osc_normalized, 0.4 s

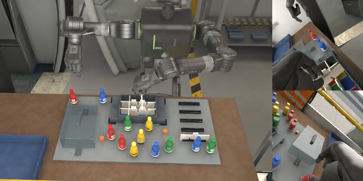R 400 -428 213, 6 0 -100, 100 0 6, 20, tips 15 23 125, 15 71 125, 6 44 75, -10 40 66, -22 39 60. L 468 -132 156, -7 -3 -100, 8 100 -4, 0, tips 15 -39 124, 21 -55 124, 5 -52 123, -10 -40 66, -22 -39 59. Base. Camera 1337 -132 1087, -69 -2 -73, -3 100 0

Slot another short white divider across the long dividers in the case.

[0.001, 0.001, 0.000, 0.000, 0.000, 0.000, 0.59, 0.000, 0.000, 0.000, 0.000, 0.000, 0.000, 0.000, 0.000, 0.000, 0.000, 0.000, 0.000, 0.000, 0.000, 0.000, 0.013, -0.069, -0.085, 0.007, 0.005, -0.020, 1.00, 0.000, 0.000, 0.000, 0.000, 0.000, 0.000, 0.000, 0.000, 0.000, 0.000, 0.000, 0.000, 0.000, 0.000, 0.000, 0.000, 0.000, 0.000]
